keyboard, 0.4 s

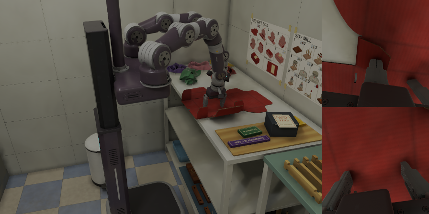R 272 751 1412, -6 98 20, 96 0 28, 94. L 339 726 1546, 2 100 -8, 29 -8 -96, 0. Base. Camera 768, -2 47 88, 100 3 0

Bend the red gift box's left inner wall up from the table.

L> a16 r48 w12 i2 j1 z18
